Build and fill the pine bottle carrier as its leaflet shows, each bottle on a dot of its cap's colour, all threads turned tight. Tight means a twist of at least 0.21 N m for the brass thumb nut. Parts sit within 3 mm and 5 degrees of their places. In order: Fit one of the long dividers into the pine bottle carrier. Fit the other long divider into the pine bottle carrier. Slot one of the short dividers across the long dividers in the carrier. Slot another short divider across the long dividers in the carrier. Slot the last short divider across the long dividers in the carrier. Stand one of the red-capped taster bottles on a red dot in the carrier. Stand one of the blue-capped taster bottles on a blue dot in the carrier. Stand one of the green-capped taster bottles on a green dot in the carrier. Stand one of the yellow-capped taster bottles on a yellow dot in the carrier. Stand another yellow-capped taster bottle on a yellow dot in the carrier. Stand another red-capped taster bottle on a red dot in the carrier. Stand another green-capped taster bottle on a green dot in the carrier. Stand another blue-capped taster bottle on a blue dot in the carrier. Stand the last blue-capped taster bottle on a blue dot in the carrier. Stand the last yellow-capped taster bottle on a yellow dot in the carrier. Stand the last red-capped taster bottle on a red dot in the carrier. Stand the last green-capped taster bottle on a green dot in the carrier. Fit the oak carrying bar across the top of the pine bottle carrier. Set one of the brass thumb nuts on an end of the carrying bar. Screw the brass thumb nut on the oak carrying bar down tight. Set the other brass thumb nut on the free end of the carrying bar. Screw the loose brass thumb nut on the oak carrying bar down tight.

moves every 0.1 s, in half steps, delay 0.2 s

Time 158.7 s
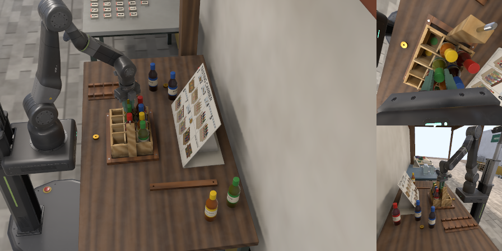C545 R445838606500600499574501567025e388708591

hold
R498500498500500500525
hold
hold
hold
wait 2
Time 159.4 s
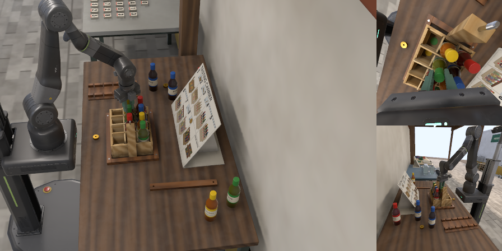C545 R445838606500600500574500567046e388708591

R498486500
R500464500
R504446504500498500500
R509438513500496500500
R521448532500492500500
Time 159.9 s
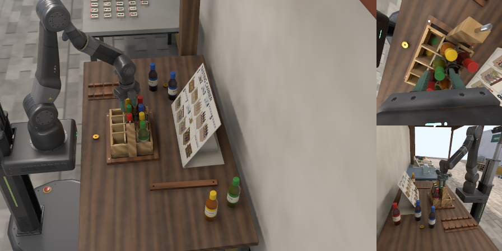C545 R445834606500600500574500567050e385707589

R537466552500486500500
R551484570500478502500
R558492580500472502500
R559494585500468500500
R558492580502466498500
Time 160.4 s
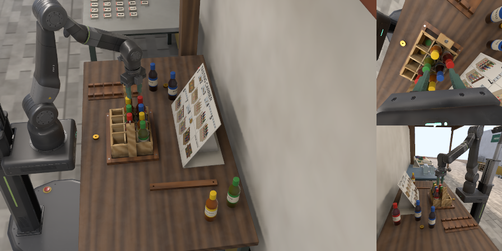C545 R455822620499600499564501577050e388708594

R556492578502464498500
R554494576502464500500
R554494578500464500500
R556492578500464498500
R558492580502466498500
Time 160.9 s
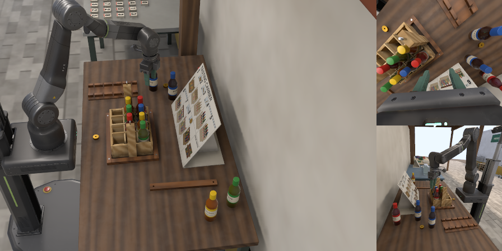C545 R471821642499600499534501594050e401717608

R558492580502466500500
R556494578502470500500
R553500574502476498500
R542510561500482498500
R528528541500488500500
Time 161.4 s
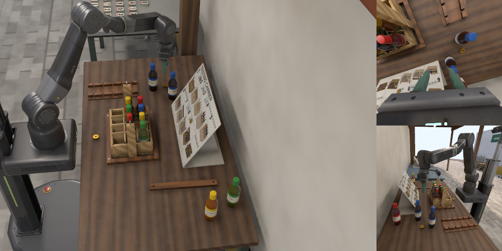C545 R488819665499600500504500600050e413731622

R516532522502494500500
R507524507
R500512500
R498504498
hold
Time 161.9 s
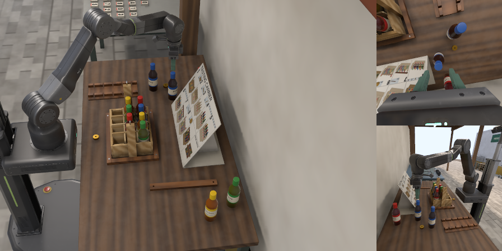C545 R494826673499600500496500600050e418739627

hold
hold
hold
R498496496
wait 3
R496518496
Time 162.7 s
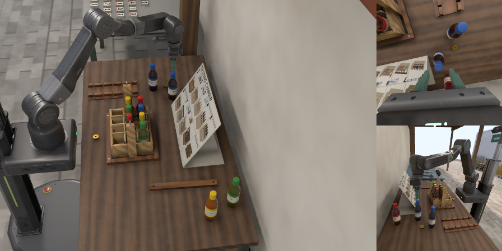C545 R494826673500600500496500600050e418739627

R497538494
R499546494
R498544496500500498500
R498534496
R498520498
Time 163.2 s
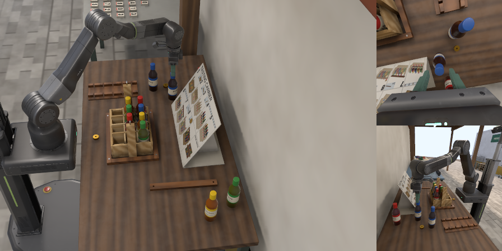C545 R493836673500600500496500600050e420741628

R498508498
hold
hold
R498498498500500500460
R498498498500500500460
R498498498500500500460
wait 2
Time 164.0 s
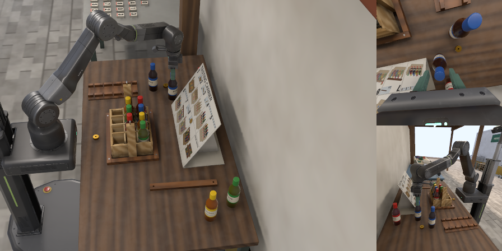C545 R493839673500600500496500600050e421742629

R498498498500500500466
hold
hold
R498494498
R498474498
R496446496
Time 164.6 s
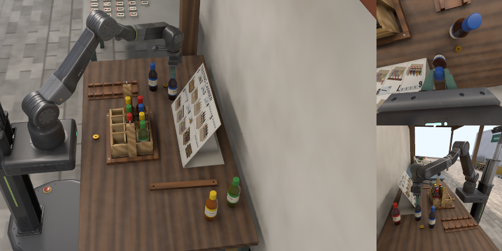C545 R493839673500600500496500600025e421742629

R489426489500498500500
R478416478500494500500
R460416460502488498500
R448422442502484498500
R445426434500480500500
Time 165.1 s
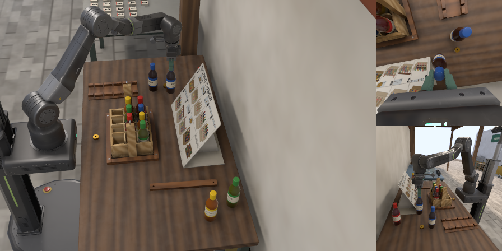C545 R490823669500600500493500600025e416735625

R449428430498478502500
R453428429500474500500
R456426425500472500500
R458426423500472500500
R464430422500470500500
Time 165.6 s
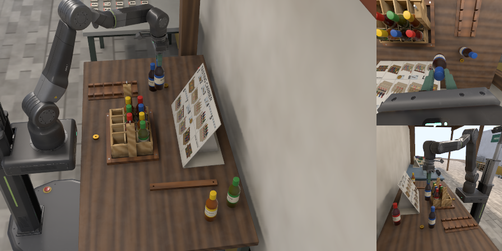C545 R475801649500600500469500595025e397715605

R466446422500468500500
R470464420500468500500
R471482414500466500500
R469492408500464500500
R470496404498464500500
